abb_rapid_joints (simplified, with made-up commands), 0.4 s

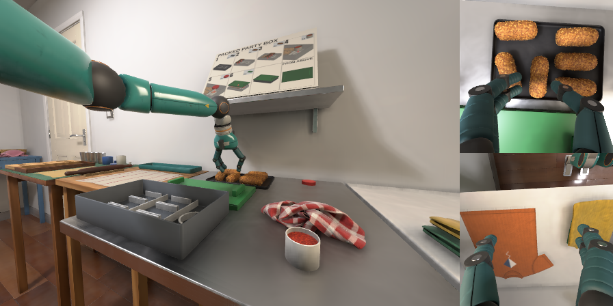R joints -57 104 106 96 -72 109 107, 379 -493 237, 0 0 -100, 0 100 0, 126, tips 0 -75 146, 12 74 147, -12 74 147. L joints 104 61 -69 71 -103 70 -55, 724 274 61, 41 0 -91, 0 -100 0, 47, tips 0 32 146, 12 -31 147, -12 -31 147. Torso joints 372. Base. Head 24 4. Camera 177 37 161, 91 40 -7, 40 -92 0
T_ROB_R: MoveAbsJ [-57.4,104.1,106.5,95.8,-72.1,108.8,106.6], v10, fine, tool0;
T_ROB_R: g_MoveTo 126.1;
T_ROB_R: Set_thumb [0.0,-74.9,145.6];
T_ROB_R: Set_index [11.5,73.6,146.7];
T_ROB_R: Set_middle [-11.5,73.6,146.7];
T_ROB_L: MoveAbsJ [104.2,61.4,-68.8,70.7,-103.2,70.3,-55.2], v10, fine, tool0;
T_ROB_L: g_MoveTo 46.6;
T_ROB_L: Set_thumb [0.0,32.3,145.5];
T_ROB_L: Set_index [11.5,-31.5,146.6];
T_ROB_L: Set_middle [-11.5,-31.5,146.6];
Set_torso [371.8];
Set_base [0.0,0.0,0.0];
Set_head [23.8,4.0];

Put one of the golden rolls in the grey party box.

T_ROB_L: MoveAbsJ [102.6,57.7,-68.7,64.6,-103.0,65.8,-61.8], v80, fine, tool0;
T_ROB_L: g_MoveTo 44.2;
T_ROB_L: Set_thumb [0.0,31.7,145.2];
T_ROB_L: Set_index [11.5,-30.4,146.3];
T_ROB_L: Set_middle [-11.5,-30.4,146.3];
Set_base [0.1,0.1,0.0];
